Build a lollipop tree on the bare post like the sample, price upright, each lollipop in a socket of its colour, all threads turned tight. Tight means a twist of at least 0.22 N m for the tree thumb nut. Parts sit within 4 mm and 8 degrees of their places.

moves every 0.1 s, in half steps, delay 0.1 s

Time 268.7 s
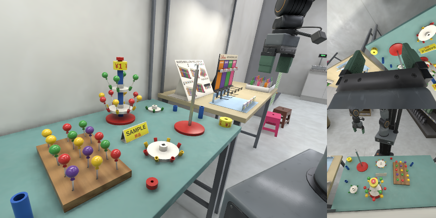C520 R594514393500600499413500451094e588433315

hold
R500494500
R500482500e500482500
R500470500e500468500
R500468500e501464502
R500482500e501480502
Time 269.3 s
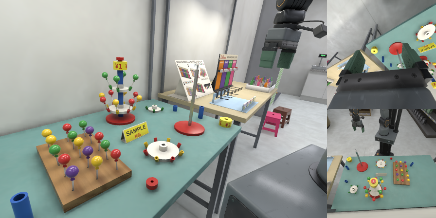C520 R594510393500600499413500451094e588430314

hold
hold
hold
hold
R500500500 B502500500
B512500500
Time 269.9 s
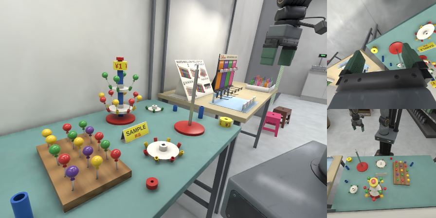C520 R594508393500600499413500451094e588428315

B527500500
B542500500
B551500500
B553500500
B547500500
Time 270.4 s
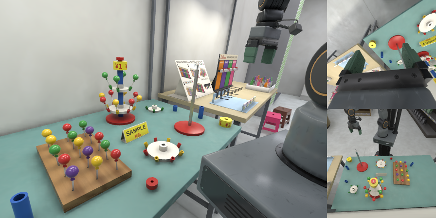C520 R585508409500600499413500451094e580427328

B535500500
B518500500
hold
hold
hold
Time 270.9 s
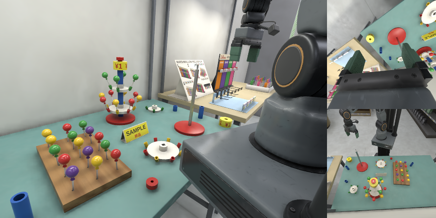C520 R579508419500600499413500451094e573428341

hold
R500508500497494497460
R499518502496488491460
R495526512494480487460
R492530519493474483500
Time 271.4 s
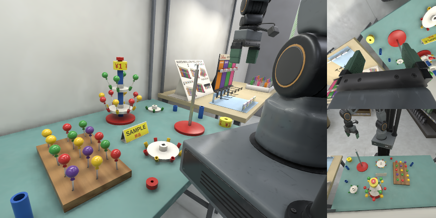C520 R579511420506600497417503444094e573428344

R491530529495468481500
R487528538499466480460
R484526548501464481462
R479522555502466483500
R475520562502464483500
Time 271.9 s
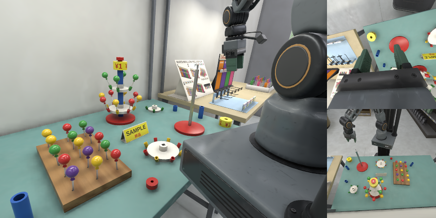C520 R576518429522598499437513424054e570431353

R471520563502464483500
R468520566504464482500
R463522570503466481500
R461526570503466481500
R460528568503466481500
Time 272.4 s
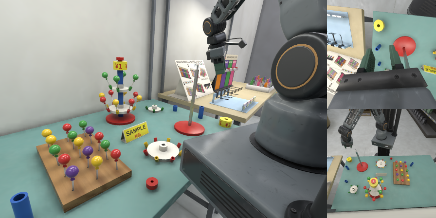C520 R568523446536593509466522408039e565437367

R459530565503464481500
R459534563503466479500
R461538558503466479500
R464540551502468477500
R465540547502468477500
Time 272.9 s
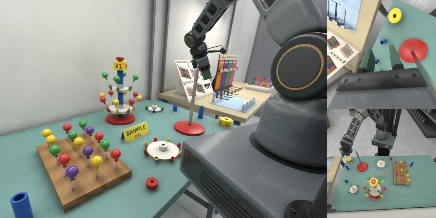C520 R556533464549583525504527404039e555450381

R466542544500468477500
R468546542500468477500
R469546539502468477500
R466544536502468477500
R466544536502466477500
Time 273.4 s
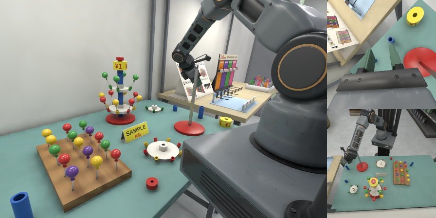C520 R548543474555573539533524409039e548460387

R466544536502466477500
R466544534505466478500
R461544533505466478500
R459544534503466479500
R459546534503466481500
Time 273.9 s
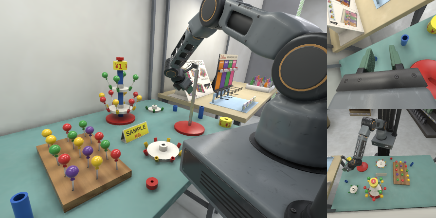C520 R539555483555561558563516424039e542473392

R459548532503466481500
R456550530503466481500
R456550530504466482500
R462548529504470484500
R470544527503476487500
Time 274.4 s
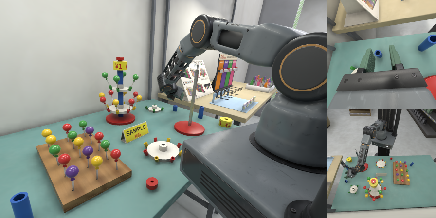C520 R528568491544550574585504447039e537488395

R483536521502484491500
R494526516501490496500
R500514508
hold
hold
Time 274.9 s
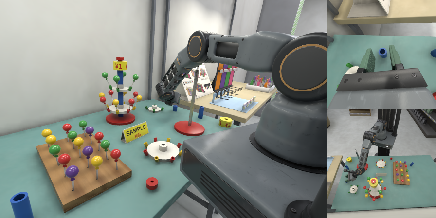C520 R525575495539547579590500456039e536498397

hold
R503512512
R508528523502500499500
R513540527
R513540527
R509530520
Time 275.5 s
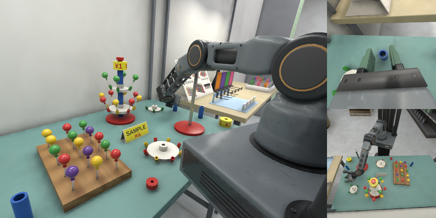C520 R526581499539547579590500456039e538510398

R506520513
R503508505
hold
R500500500
hold
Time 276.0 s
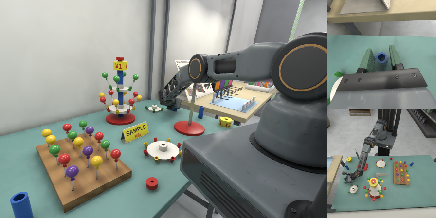C520 R528584502539547580590500456039e539515398

hold
R500500500500500500462
hold
hold
hold
hold
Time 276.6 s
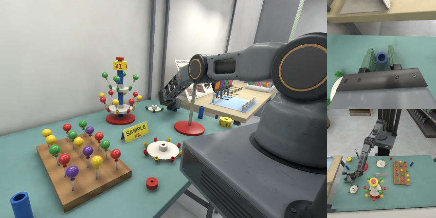C520 R527585502539547580590500456028e539516398

hold
R500496500
R500480500
R499460496500502500500
R501438479500510500500
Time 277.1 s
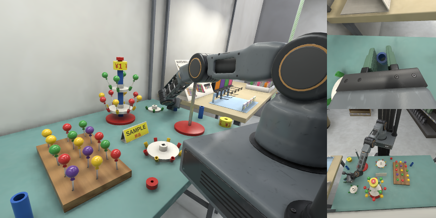C520 R527582502539547580590500456025e539511398

R502420460499520498500
R504412445499528498500
R506408436499532498500
R508408436499534498500
R512404437499534498500
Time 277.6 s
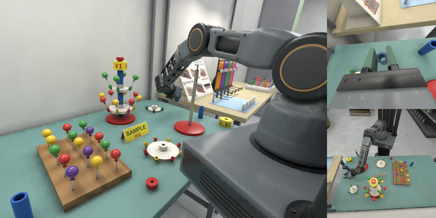C520 R528563492552546572581499442025e535491395

R517402440499532498500
R522404442498528501500
R525404446498528501500
R527402445498526501500
R525402446498526501500
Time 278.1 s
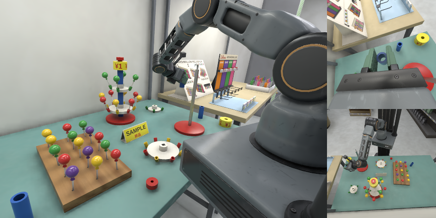C520 R533536475570546554561499421025e536466386

R524402444500526500500
R522404441500528500500
R517410438500528500500
R510422444500524500500
R504440453500520500500
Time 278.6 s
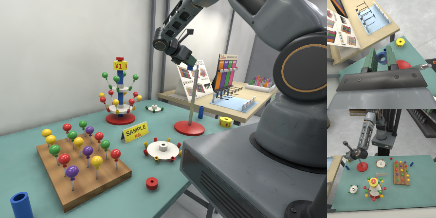C520 R538514462580546539544500410025e540454378

R500456467500514500500
R498472478501510502500
R499486490
hold
hold
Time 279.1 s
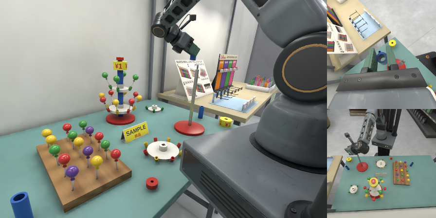C520 R539503454583547530534500406025e541449373

hold
R506500482
R511498462
R514498443
R515502438
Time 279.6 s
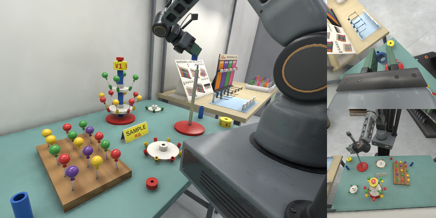C520 R540503449583547530534501406025e542446371

R511512449
R508522469
R505530486
R501534496
R500530500
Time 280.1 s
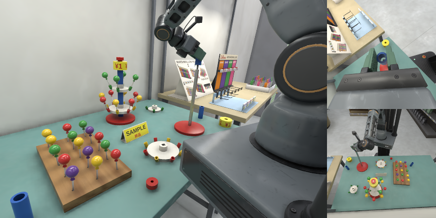C520 R543508439583547530534500406025e544442365

R498526501
R500522500
R500524500
R501536502
R501552502
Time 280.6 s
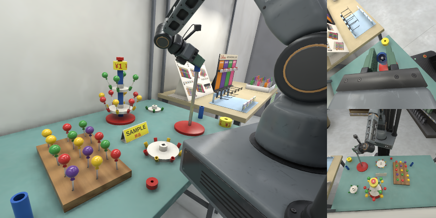C520 R543516439583547530534500406025e542445368

R500574500
R500590500
R500600500
R500602500
R500600500
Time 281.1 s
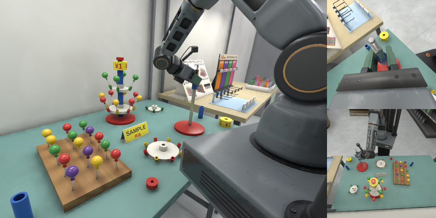C520 R543536439583546530534500406025e538453375

R498600501
R498600501
R500600500
R500598500
R500592500
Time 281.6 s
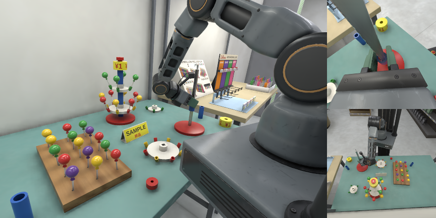C520 R543563439583547530534500406025e531469384

R500578500
R500562500
R500542500
R500524500
R500510500
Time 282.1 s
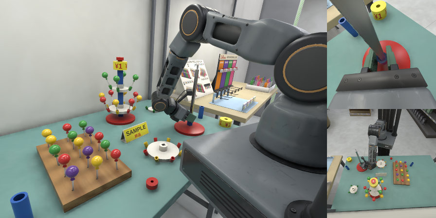C520 R543579439583547530534500406025e528483389

hold
hold
R500500500
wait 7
R500500500500500500522
hold
hold
hold
hold
hold
hold
